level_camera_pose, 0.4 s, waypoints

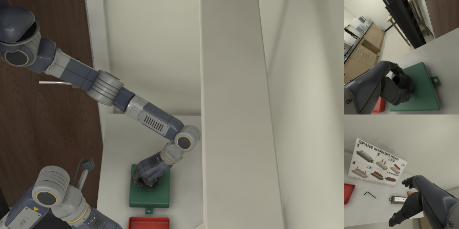R -120 1262 580, 0 100 0, 91 0 -42, 96, tips 15 -12 123, 21 106 124, 4 106 125, -13 107 122, -28 104 102. L -33 1608 968, -1 100 -2, 96 1 28, 50, tips 16 -14 124, 24 -79 126, 6 -79 126, -10 -43 56, -22 -42 51. Base. Camera 1664, 2 79 61, 100 -2 0
R470815395500600500591500458096t500500500i500500500m500500500r500500500l500500500 L492902492499600498596501528050t500500500i500500500m500500500r500500500l500500500 B500500500

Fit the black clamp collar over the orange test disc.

R470816395 L492903492500600500596500527055t501503500i500496500m500497500
